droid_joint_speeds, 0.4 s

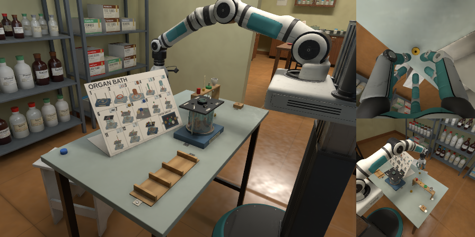R joints 9 66 56 0 58 -85, 754 -111 112, -1 0 -100, 25 97 0, 45, tips 0 -30 147, 28 -9 147, 18 24 146, -18 25 147, -28 -9 147. Torso joints 771. Base. Camera 119 1001 552, 37 -82 -43, -90 -43 5

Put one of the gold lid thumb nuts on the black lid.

[0.00, 0.18, -0.09, 0.00, -0.10, 0.00, 0.72, 0.000, 0.000, 0.000, 0.000, 0.000, 0.000, 0.000, 0.000, 0.000, 0.000, 0.000, 0.000, 0.000, 0.000, 0.000, 0.000, 0.000, 0.000, 0.000]
